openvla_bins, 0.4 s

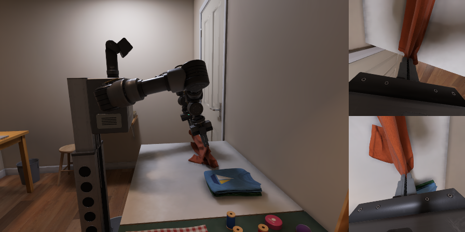R 172 153 1043, 31 93 20, 95 -32 2, 3. L 132 86 1411, 31 93 19, -95 32 -2, 3. Base. Camera 468, -2 -98 -18

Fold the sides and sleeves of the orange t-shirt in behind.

113 145 129 128 129 124 7 113 145 129 129 129 124 1 128 128 128
